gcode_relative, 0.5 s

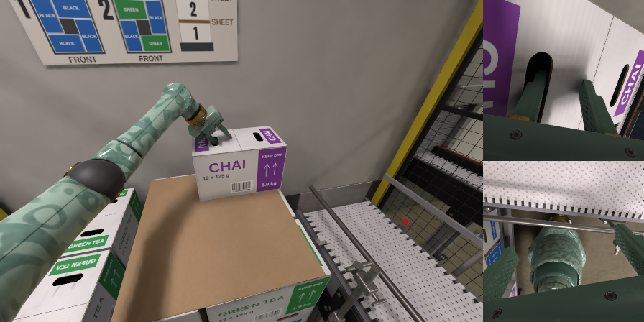R 273 -449 742, -1 1 -100, -65 -76 0, 110. L 751 262 699, 47 -43 -77, 40 -68 62, 38. Base. Head 17 33. Camera 202 26 997, 80 25 -55, 29 -96 0

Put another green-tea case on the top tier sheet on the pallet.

T2 G91 G1 X-48.0 Y16.4 Z54.5 A4.9 B3.4 C3.5 S37.7
